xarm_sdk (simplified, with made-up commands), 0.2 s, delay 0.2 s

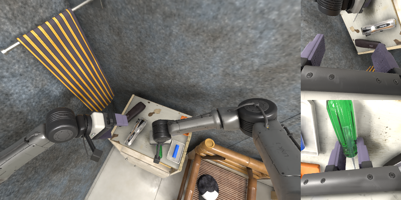R 401 -87 22, 0 0 -100, 16 99 0, 24. L 421 81 264, 9 -70 -71, -9 70 -71, 94. Base. Head -10 60. Camera 226 -12 766, 49 -9 -87, -17 -98 0
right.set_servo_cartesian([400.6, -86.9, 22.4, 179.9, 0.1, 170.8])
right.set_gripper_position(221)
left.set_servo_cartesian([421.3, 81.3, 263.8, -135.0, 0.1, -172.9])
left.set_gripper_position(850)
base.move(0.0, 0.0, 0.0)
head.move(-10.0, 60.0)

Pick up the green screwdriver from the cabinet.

right.set_servo_cartesian([404.1, -92.4, 68.6, 177.2, -3.8, 164.1])
right.set_gripper_position(0)
left.set_servo_cartesian([421.4, 81.2, 264.0, -135.0, 0.1, -172.9])
